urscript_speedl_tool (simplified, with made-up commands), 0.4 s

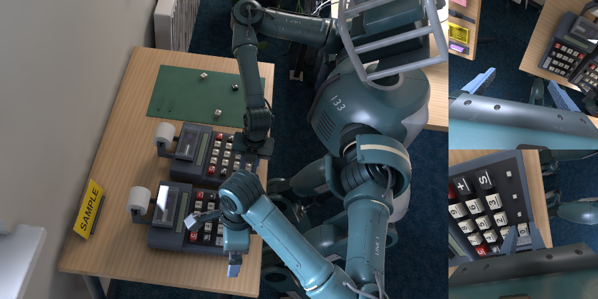R 149 1126 812, 0 100 0, 99 0 -16, 25. L 76 897 442, 0 100 0, -4 0 100, 110. Base. Camera 1963, 5 79 61, 100 -7 0

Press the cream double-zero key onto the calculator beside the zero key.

right: speedl(in_tool([0.045, -0.027, -0.088, -0.01, 0.02, 0.74]), a=5)
right: rq_move(196)
left: speedl(in_tool([0.000, 0.000, 0.000, 0.00, 0.00, 0.00]), a=5)
left: rq_move(0)
set_base([0.000, 0.000, 0.000])
